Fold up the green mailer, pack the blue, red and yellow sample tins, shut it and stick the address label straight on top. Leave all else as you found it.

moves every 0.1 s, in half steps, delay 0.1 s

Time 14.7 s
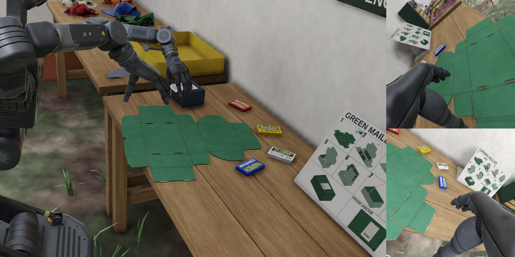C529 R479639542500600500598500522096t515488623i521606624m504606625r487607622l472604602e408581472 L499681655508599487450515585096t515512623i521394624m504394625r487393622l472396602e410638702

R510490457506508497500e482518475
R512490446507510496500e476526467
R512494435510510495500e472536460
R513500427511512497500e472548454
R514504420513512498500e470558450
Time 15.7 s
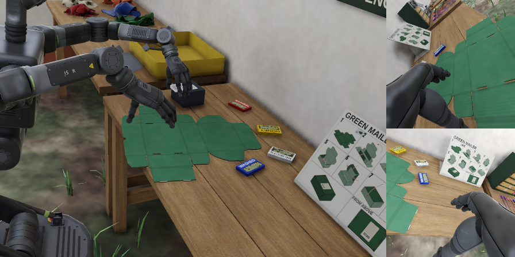C529 R486644512505598520600494506096t515488623i521606624m504606625r487607622l472604602e398610451 L499680655508599487450515585096t515512623i521394624m504394625r487393622l472396602e411638702

R515568495516490504500e525610479
R518572522513484504500e541614489
R520568546511478502500
R519566570509472503500e568594515
R518560589504466501500e579584527
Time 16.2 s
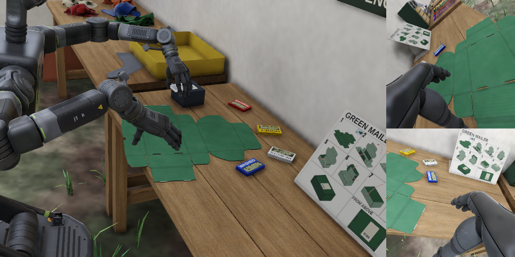C529 R491661516498595533598496518096t515488623i521606624m504606625r487607622l472604602e408637450 L499680655508599487450515585096t515512623i521394624m504394625r487393622l472396602e411638702

R518546607500462497500e588566538
R512540616496460496500e591548547
R505530620493460493500e589532554
R500522620488460492500e588520558
R495514613486460489500e583506561
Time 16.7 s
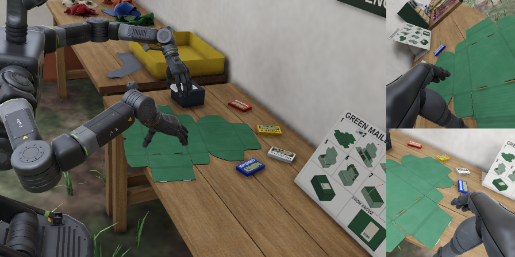C529 R494673543489595528586495550096t515488623i521606624m504606625r487607622l472604602e431648462 L499680655508599487450515585096t515512623i521394624m504394625r487393622l472396602e410638702

R492510605484462488500e575492560
R492506594483466486500e568486561
R488504582483468486500e560480559
R488502568483472486500e548476551
R489500553484478488500e538476541
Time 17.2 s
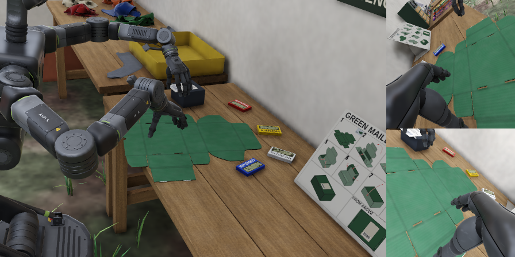C529 R493675567493599510566497575096t515488623i521606624m504606625r487607622l472604602e447645476 L499681655508599487450515585096t515512623i521394624m504394625r487393622l472396602e410638702

R491500541487482491500e531480537
R494500530491486492500e522484529
R496498519494490495500e513488518
R495498509
hold
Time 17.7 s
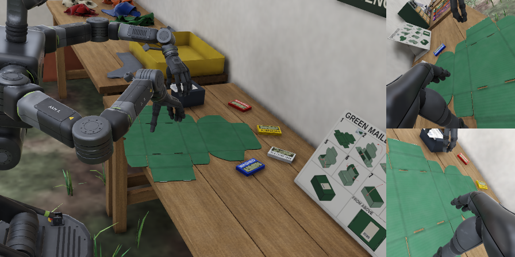C529 R492676575500600500555500583096t515488623i521606624m504606625r487607622l472604602e452641482 L499681655508599487450515585096t515512623i521394624m504394625r487393622l472396602e410638702

hold
hold
hold
hold
R499496499
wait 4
Le503516497
Le504532496
